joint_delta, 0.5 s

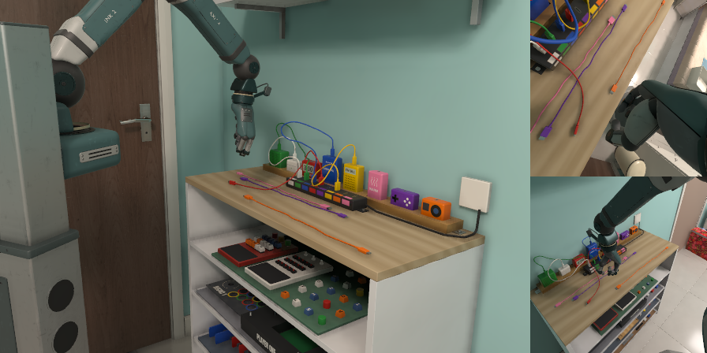R joints 28 35 101 53 105, 504 -208 132, 31 49 -81, -62 -54 -57, 9, tips 17 30 107, 18 64 108, 6 43 74. Torso joints 712. Base. Camera -671 -816 376, 89 39 -24, 41 -91 1

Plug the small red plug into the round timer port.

R422593376641759501t500500500i500500500m500500501 B500500500
